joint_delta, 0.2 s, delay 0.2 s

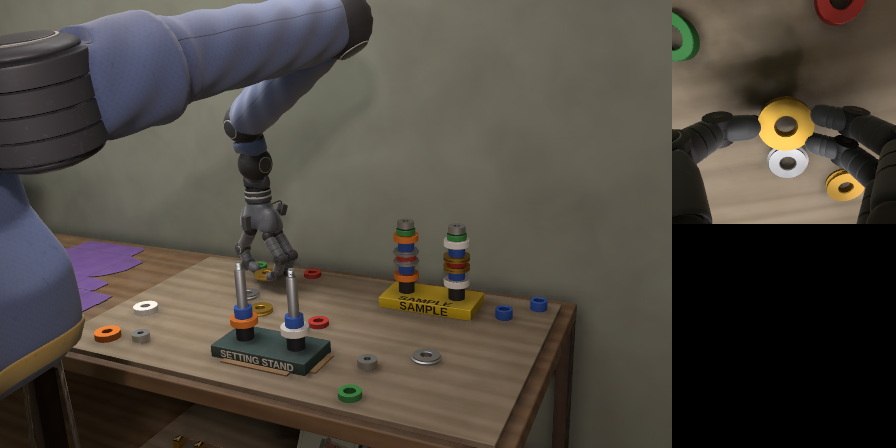R joints 99 16 -124 84 -61 11 -92, 847 -60 40, -1 -2 -100, -33 -94 2, 44, tips 0 -33 158, 15 34 160, -15 32 160. Torso joints 784. Base. Camera -483 -818 612, 88 38 -29, 38 -92 -5

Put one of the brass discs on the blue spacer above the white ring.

R554576511637478481542485t500514495i500486496m500488496 T502 B500500500
